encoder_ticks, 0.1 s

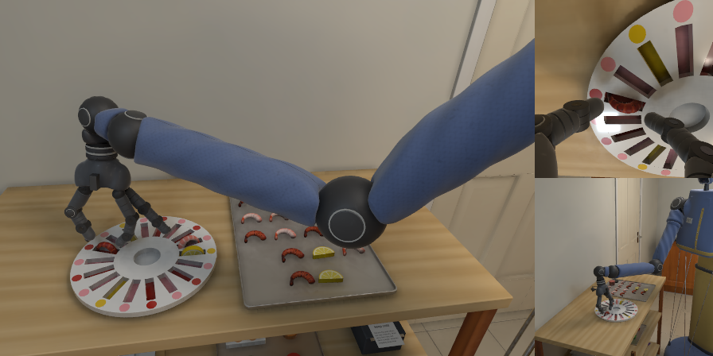R joints 36 -12 -1 67 11 -104 149, 931 -30 54, -3 20 -98, -89 -46 -7, 94, tips 0 -35 175, 15 126 155, -15 37 178. Torso joints 934. Base. Camera 343 381 567, 37 -79 -49, -89 -45 3
2455,1914,2040,2814,2168,868,3749,94,0,-35,175,15,126,155,-15,37,178,934,0,0,2048

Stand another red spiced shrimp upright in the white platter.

2413,1939,1983,2909,2074,834,3757,94,0,-35,175,15,127,156,-15,36,178,934,0,0,2048
